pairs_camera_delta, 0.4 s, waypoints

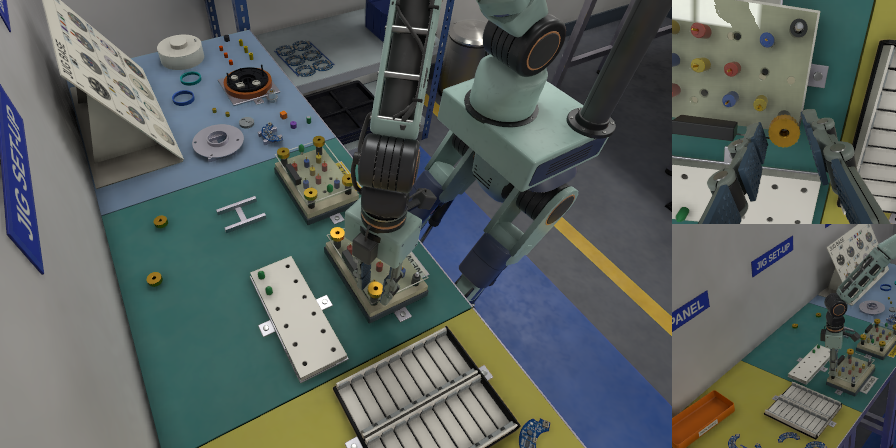R 68 104 784, 1 64 77, 77 48 -41, 37. Base. Camera 756, 0 -64 -77

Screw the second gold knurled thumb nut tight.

position x=+0 y=+0 z=+0 rotation rx=-0.6 ry=-14.1 rz=-16.3 grip=-37 | base forward=+0 left=+0 turn_left=+0.0
